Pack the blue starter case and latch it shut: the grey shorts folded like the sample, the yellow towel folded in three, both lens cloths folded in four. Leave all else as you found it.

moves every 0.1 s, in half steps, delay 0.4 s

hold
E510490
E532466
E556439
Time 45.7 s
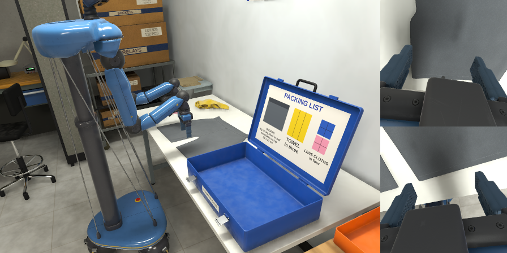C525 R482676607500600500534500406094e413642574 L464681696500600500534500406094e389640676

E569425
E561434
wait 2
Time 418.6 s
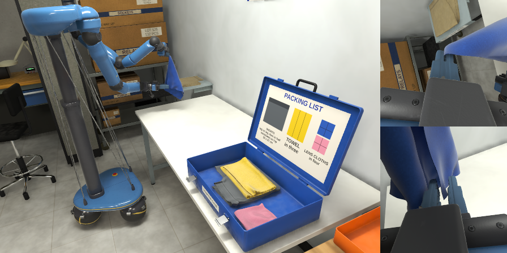C525 R447649770600507503503500400010e362617699 L451589778529557577480582447002e364591746

hold
hold
hold
hold
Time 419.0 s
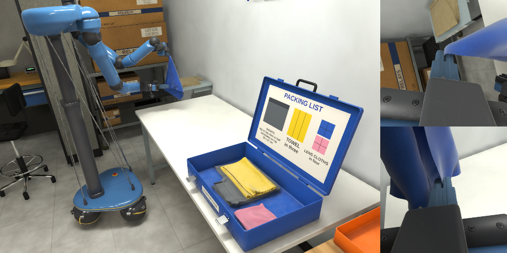C525 R447649770600507503503500400002e362617699 L451589778529557577480582447002e364591746

hold
hold
hold
hold
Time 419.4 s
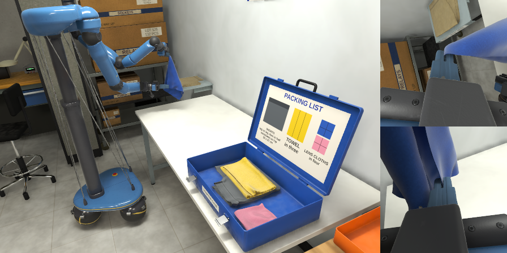C525 R447649770600507503503500400002e362617699 L451589778529557577480582447002e364591746

hold
hold
hold
hold
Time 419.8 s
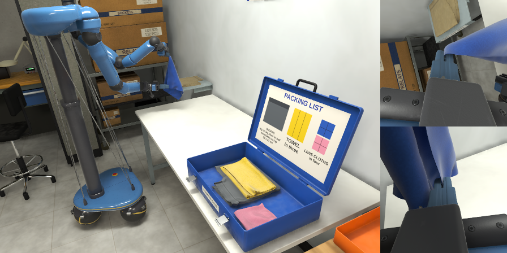C525 R447649770600507503503500400002e362617699 L451589778529557577480582447002e364591746

hold
R498498496499500502500 L499500502500502500500
R497498489496498502500 L499500502498506499500
R493496480490496506500 L497502501497512501500
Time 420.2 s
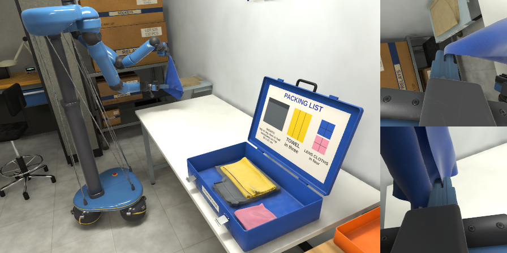C525 R447649770600507503503500400002e362617699 L451589778529557577480582447002e364591746

R489494471485494510500 L497504498499516502500
R487492462483492513500 L494506499499520502500
R487492458481490512500 L492508498499522502500
R485492459479490513500 L492510498497522501500
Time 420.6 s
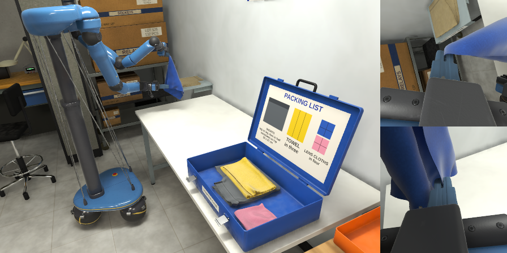C525 R446649769600509503504497400002e360619694 L451589778531558576478582447002e362593747

R482492459480490514500 L491510499497524501500
R482490459480490514500 L490512501498524503500
R481490461479490513500 L490514501498524503500
R480490463479490513500 L489514498497524501500
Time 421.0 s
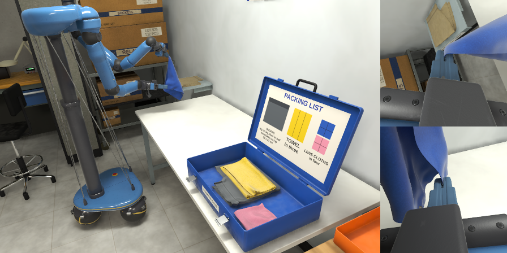C525 R444648760598520508511484402002e356623681 L450591778542559569469581450002e357598749

R479490465479492513500 L487514499497522501500
R479490465479492513500 L487514499496522502500
R478490466479490516500 L487514499498524503500
R475490467479490516500 L485516498498524503500
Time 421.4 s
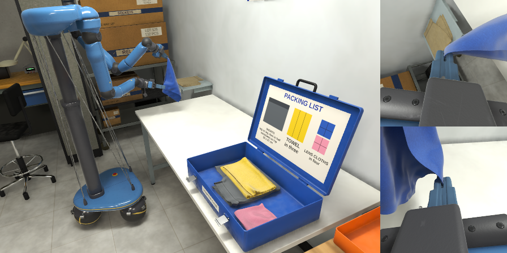C525 R440646752594532512521471407002e351624670 L448594778553561559459579455002e351604752

R473490471480490514500 L485518498497524501500
R472490472479490513500 L484516500499524502500
R471488474480490511500 L482516499500522504500
R472486477485490510500 L482518499503522506500
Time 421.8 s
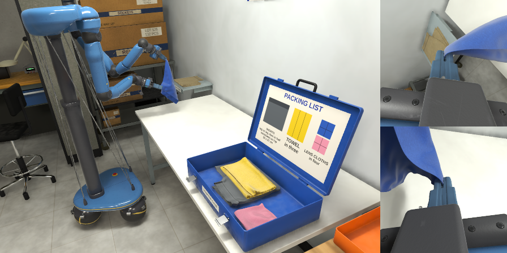C525 R435643744589544512532459414002e348624663 L445597777561563548450578462002e344609755

R472486477486490508500 L481520501508522507500
R470486476487490506500 L478522501509520508500
R468486475487490506500 L477524500509520508500
R467486476487490506500 L475522499508520507500
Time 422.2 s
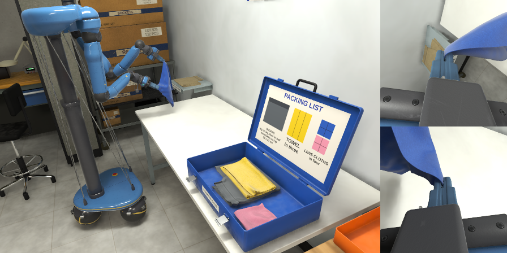C525 R429641738584553512541451423002e346623660 L441600777567564537443576470002e339612758

R467484476487490506500 L475524499508520507500
R466484478487490506500 L474526501508522507500
R466484478486490508500 L472528500509522508500
R466484478486488508500 L469528501509520508500
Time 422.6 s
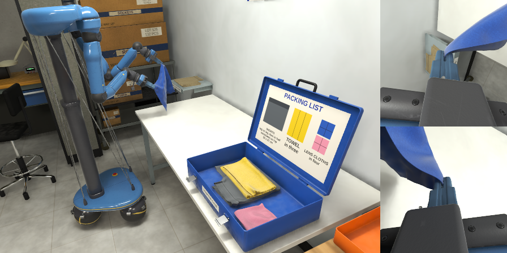C525 R422638733580559513550446432002e344623654 L437605777569566530435574484002e333615759

R465484477487488506500 L469530501508520507500
R464484479487490506500 L470530499508522507500
R463482481487490506500 L468532500509520508500
R463482481484490507500 L467532502509520508500
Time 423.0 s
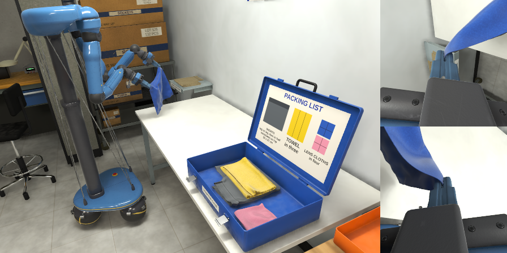C525 R415635728576564513558443442002e343622649 L431611777569568523430571500002e326618761

R463482481486490508500 L468534500508520507500
R465484484489490507500 L469532501508518507500
R470486487490492506500 L472526500506516506500
R478490490492494502500 L481518501504512505500
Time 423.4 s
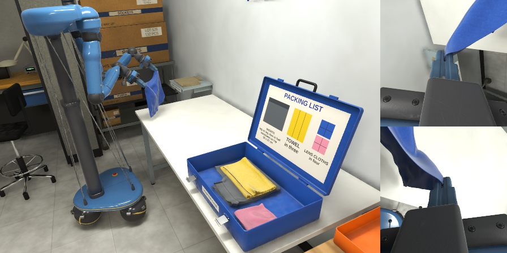C525 R407631723571569512565441453002e343621645 L424618777569571517427567516002e318621761

R487494495495496501500 L488512500502508504500
R495498497
hold
hold
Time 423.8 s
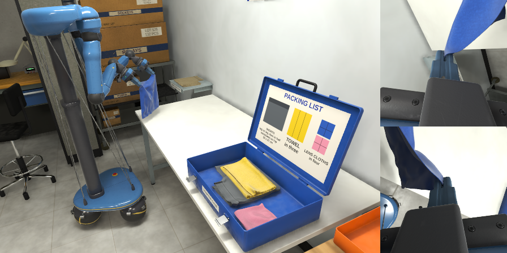C525 R399627719567573511571440464002e345620643 L417625777567573511427562530002e310623762

hold
B501498499
B504491497
B508482495
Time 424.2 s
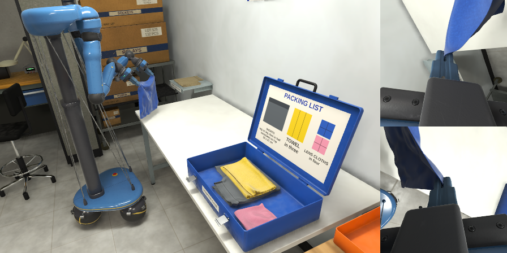C525 R397627718566574510572440467002e345620643 L416626777566574510427560533002e308623762

B512472492
B515463489
B518456487
B521450485
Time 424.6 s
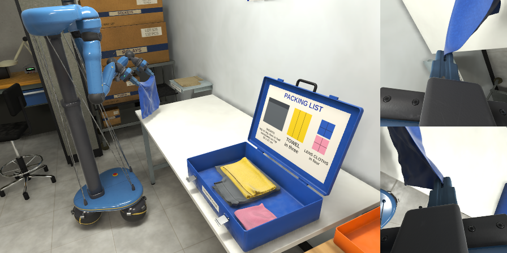C525 R398626717567574510572439466002e346620642 L417626776566574509428561533002e310623761

B523445484
B524441483
B525440483
B525440482
